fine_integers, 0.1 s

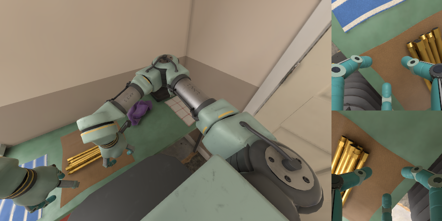R 372 -4 799, 18 0 -98, -98 0 -18, 56, tips 0 -36 146, 31 18 146, -31 18 146. L 369 201 800, 17 0 -99, 99 -1 17, 56, tips 0 36 147, 31 -18 146, -31 -18 146. Base. Head -35 45. Camera 92 -46 1263, 58 -41 -71, -57 -82 0
37237,-378,79867,-21327,21219,-1910,5632,0,-3603,14620,3129,1812,14635,-3140,1820,14639,36930,20134,79955,21392,21270,1808,5563,0,3590,14666,3094,-1796,14638,-3095,-1795,14638,0,0,0,-6114,7838

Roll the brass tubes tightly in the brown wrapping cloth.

37132,-528,79842,-21357,21242,-1853,5702,0,-3579,14602,3133,1827,14629,-3145,1834,14633,36857,19973,79920,21263,21418,1862,5605,0,3586,14617,3105,-1763,14695,-3104,-1762,14695,-1,1,-1,-6110,7838
